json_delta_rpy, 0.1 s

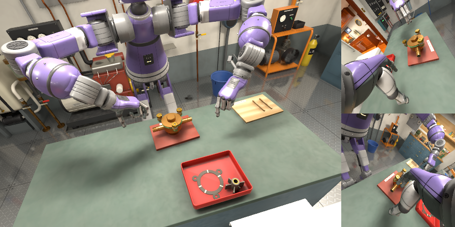R 422 -145 156, 0 1 -100, -27 96 1, 69, tips 14 5 125, 24 89 126, 6 88 125, -10 41 64. L 471 225 122, 0 0 -100, -42 91 0, 54, tips 15 1 125, 15 -94 125, 6 -43 74, -10 -40 66. Base. Camera 952 -94 607, -74 14 -66, 28 95 -12

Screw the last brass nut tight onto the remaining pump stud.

{"right": {"position": {"x": 5.0, "y": -14.0, "z": 1.3}, "grip": 0.84, "thumb": {"thumb_x": 0.4, "thumb_y": 1.1, "thumb_z": 0.1}}}
